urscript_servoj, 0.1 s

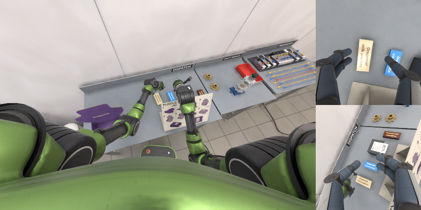R joints -17 -5 125 -4 -51 141, 576 -140 339, 63 -29 -72, -65 -70 -29, 36, tips 0 -27 145, 12 26 147, -12 26 147. L joints -15 21 69 28 -53 118, 658 42 125, 23 7 -97, 46 -88 5, 77, tips 0 48 146, 12 -46 147, -12 -47 147. Torso joints 777. Base. Camera 96 4 962, 44 3 -90, 7 -100 0
servoj([-0.3052, -0.0876, 2.1800, -0.0709, -0.8933, 2.4586]) # right
rq_move(182) # right
set_thumb([0.000, -0.027, 0.145]) # right
set_index([0.012, 0.026, 0.147]) # right
set_middle([-0.012, 0.026, 0.147]) # right
servoj([-0.2600, 0.3616, 1.1986, 0.4896, -0.9307, 2.0655]) # left
rq_move(99) # left
set_thumb([0.000, 0.048, 0.146]) # left
set_index([0.012, -0.046, 0.147]) # left
set_middle([-0.012, -0.047, 0.147]) # left
set_torso([0.777])
set_base([0.000, 0.000, 0.0000])

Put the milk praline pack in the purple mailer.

rq_move(183) # right
set_middle([-0.012, 0.025, 0.146]) # right
servoj([-0.2733, 0.3645, 1.0676, 0.5304, -0.8895, 2.0150]) # left
rq_move(98) # left
set_index([0.012, -0.047, 0.147]) # left
set_base([0.000, 0.000, -0.0002])
